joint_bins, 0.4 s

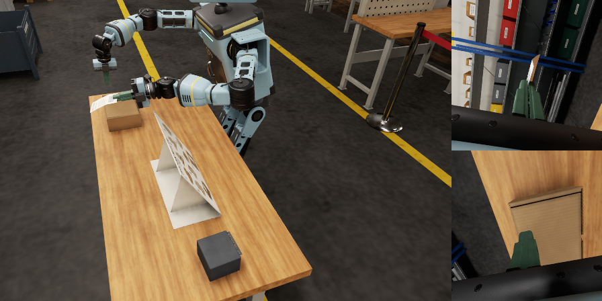R joints 111 17 -107 54 -79 77 -53, 637 -167 978, 6 0 -100, -100 1 -6, 0. L joints 100 68 -92 113 0 -36 -1, 625 318 1139, 98 -16 -14, -14 3 -99, 0. Torso joints 479. Base. Camera 671 1565 1810, -31 -73 -62, -93 37 3

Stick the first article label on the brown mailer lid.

128 128 128 128 128 128 128 0 118 85 125 143 113 64 139 0 128 128 128 128
